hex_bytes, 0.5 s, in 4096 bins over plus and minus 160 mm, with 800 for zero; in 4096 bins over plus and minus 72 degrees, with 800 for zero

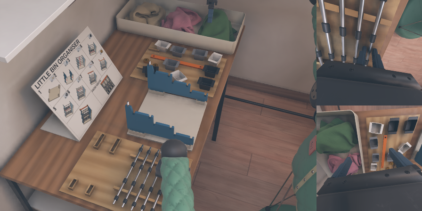R 243 846 1392, 0 100 0, -18 0 -98, 110. L 45 1078 613, 0 100 -1, 94 0 -35, 18. Camera 1105, 0 73 69, 100 0 0

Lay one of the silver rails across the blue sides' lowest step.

7FB80180280080080000080A7FC742800800800FFF
